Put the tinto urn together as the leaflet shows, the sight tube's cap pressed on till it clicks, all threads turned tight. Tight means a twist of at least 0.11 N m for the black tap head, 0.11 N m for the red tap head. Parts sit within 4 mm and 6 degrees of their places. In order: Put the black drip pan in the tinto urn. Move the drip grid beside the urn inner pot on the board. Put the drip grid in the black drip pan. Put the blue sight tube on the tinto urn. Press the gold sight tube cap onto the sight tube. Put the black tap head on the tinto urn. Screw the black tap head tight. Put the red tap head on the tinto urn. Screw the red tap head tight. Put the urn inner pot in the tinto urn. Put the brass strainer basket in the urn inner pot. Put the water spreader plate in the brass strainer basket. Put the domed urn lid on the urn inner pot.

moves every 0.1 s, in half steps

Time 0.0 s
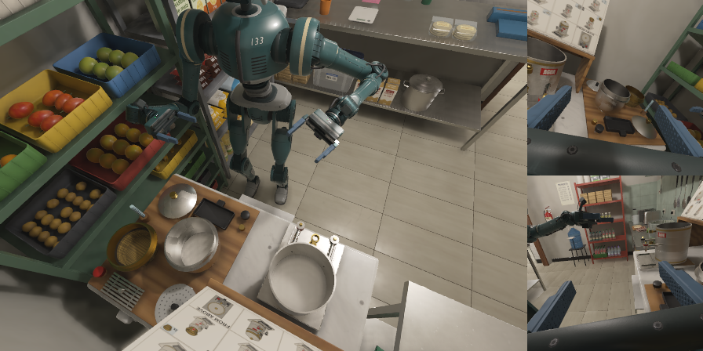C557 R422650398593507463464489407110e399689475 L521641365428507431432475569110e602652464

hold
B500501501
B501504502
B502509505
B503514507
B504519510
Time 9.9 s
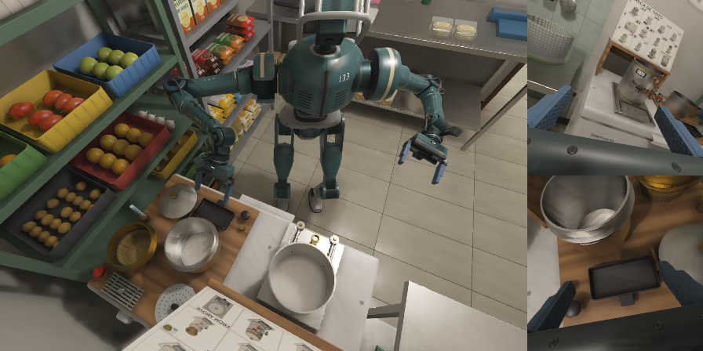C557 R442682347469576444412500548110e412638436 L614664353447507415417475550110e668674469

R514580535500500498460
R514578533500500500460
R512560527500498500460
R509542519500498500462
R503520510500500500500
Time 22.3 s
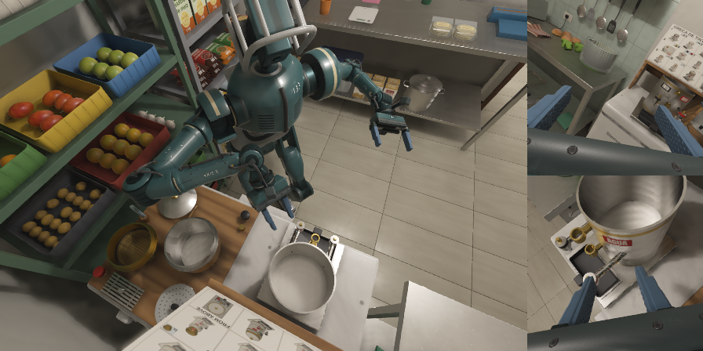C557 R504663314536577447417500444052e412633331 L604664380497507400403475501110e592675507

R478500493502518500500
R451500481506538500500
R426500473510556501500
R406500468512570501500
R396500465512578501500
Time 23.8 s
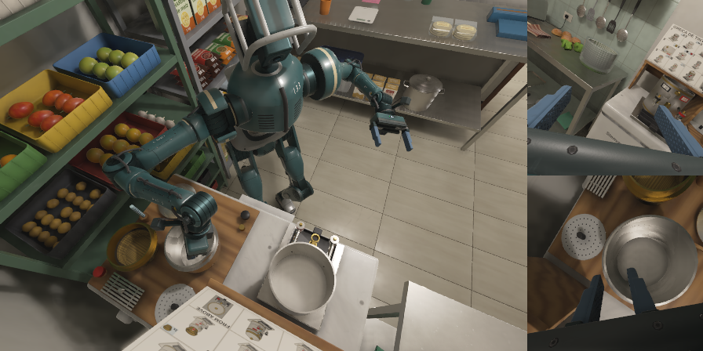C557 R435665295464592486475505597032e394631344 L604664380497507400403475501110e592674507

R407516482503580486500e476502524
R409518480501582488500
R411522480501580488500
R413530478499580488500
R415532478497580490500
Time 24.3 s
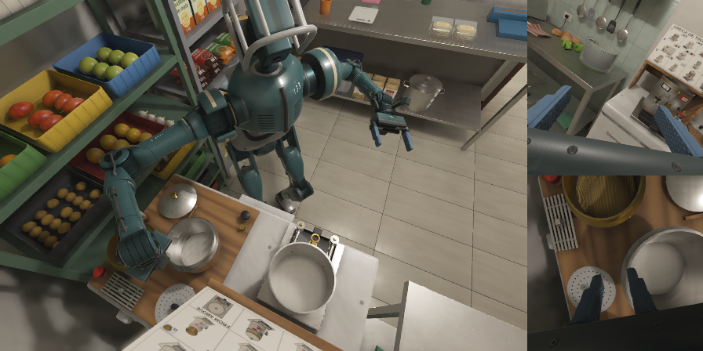C557 R411671290476596511548502588032e389633349 L604664380497507400403475501110e592674507

R417536476490582493500
R420540475486582497500
R422546473486580499500
R422550473486580497500
R424552473484580497500
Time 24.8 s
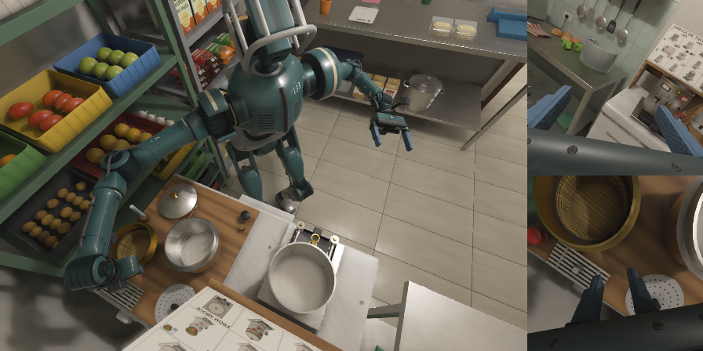C557 R391681284490598515593504537032e388636350 L604664380497507400403475501110e592674507

R424554473484580499500
R428554471486578499500
R432550473488572497500
R447540478490556499500
R463528485492538499500
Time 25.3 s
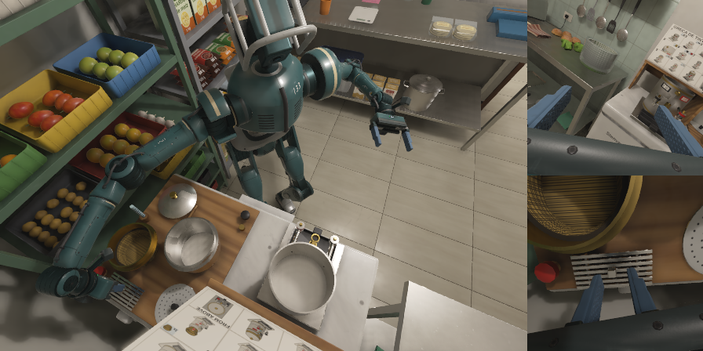C557 R371696277501600505593501464032e391638346 L604664380497507400403475501110e592674507

R483514491494518500500
hold
R500498500500500502500
hold
R500500500500500500500
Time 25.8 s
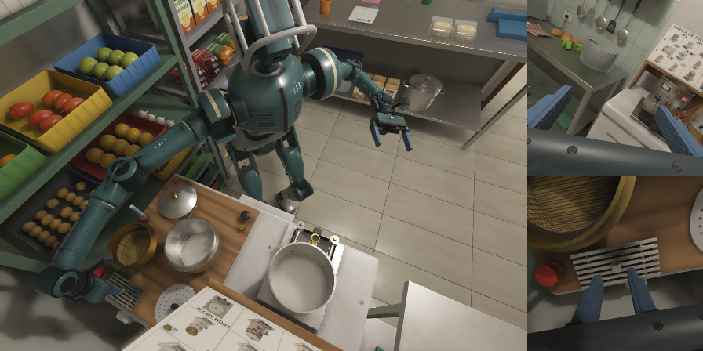C557 R368697276501600503590500457032e392639345 L604664380497507400403475501110e592674507

hold
hold
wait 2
R500500498
hold
Re504492494
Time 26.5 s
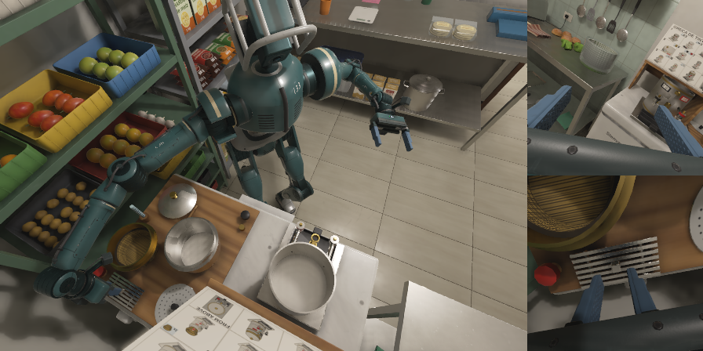C557 R368697276501600503590500457032e392639345 L604664380497507400403475501110e592674507

hold
hold
hold
R502518502
R504534504500502500500
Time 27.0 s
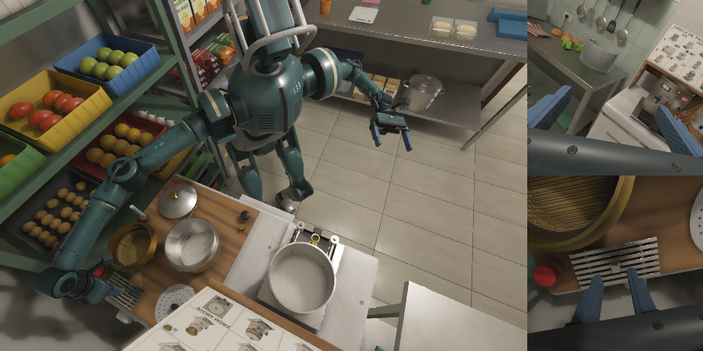C557 R369698276501600503590500457032e392639345 L604664380497507400403475501110e592674507

R504538504
R502532502
R500530502
R500526500
R500516500
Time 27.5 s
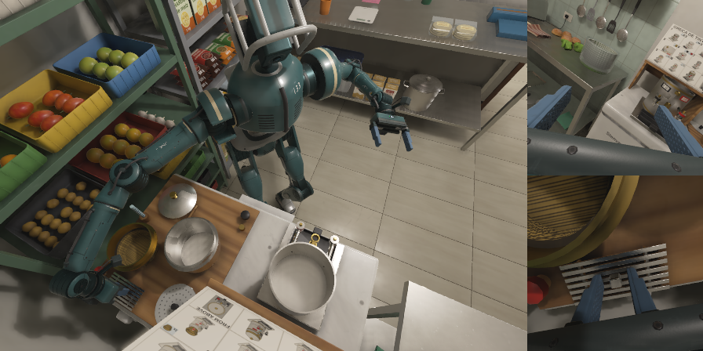C557 R369707276501600503590500456032e392641345 L604664380497507400403475501110e592674507

hold
hold
R500500500500500500468
hold
hold
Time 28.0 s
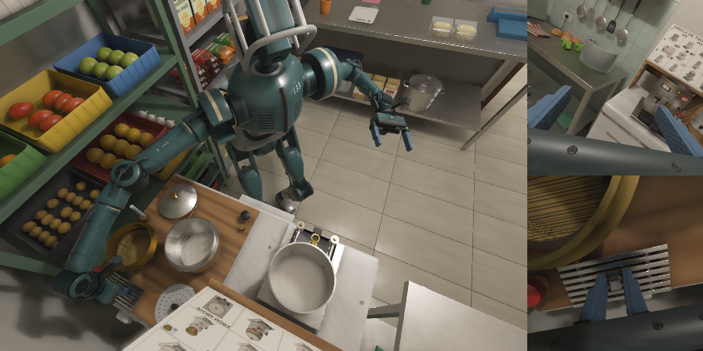C557 R369708276501600503590500456016e392642345 L604664380497507400403475501110e592674507

hold
hold
hold
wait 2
R502478498
R506454494e500480500 Le500500502
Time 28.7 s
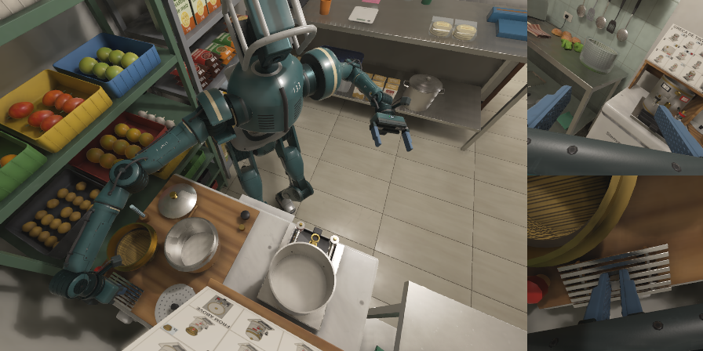C557 R369705276501600503590500456013e392641345 L604664380497507400403475501110e592674507

R521434483
R538424472
R550420467
R556420470
R565422482
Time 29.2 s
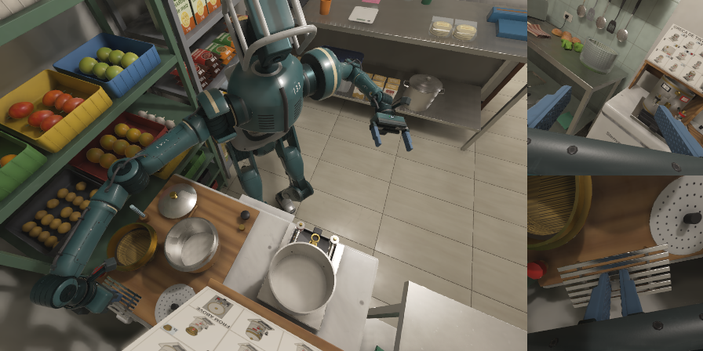C557 R379687270501600503590500456013e396635341 L604664380497507400403475501110e592674507

R572426499
R575434515
R579440523
R580446525e487486515
R572452525
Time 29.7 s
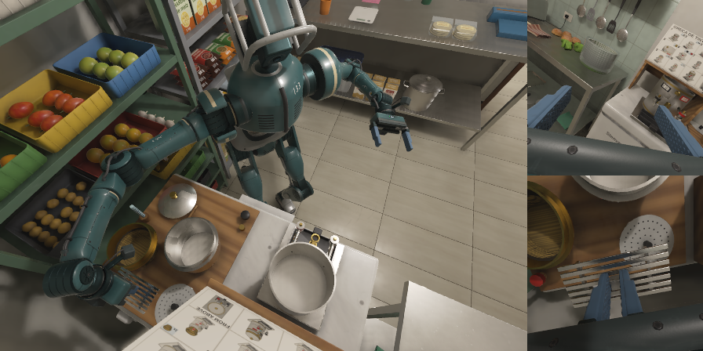C557 R399670273501600503590500456013e393631345 L604664380497507400403475501110e592674507

R559464520
R539476513
R520488507
hold
R500500500
